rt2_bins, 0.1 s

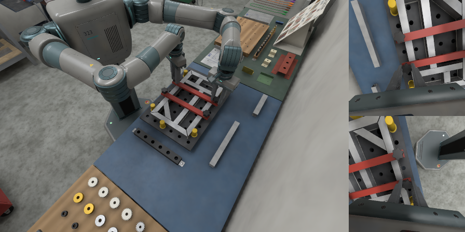R 386 227 100, 0 0 -100, -99 11 0, 30. L 624 303 99, 0 0 -100, -97 -23 0, 30. Base. Camera 913 -157 755, -44 30 -85, 60 80 -2

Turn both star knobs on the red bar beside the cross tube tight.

0 128 128 128 128 128 119 219 128 128 128 128 128 119 219 128 128 128
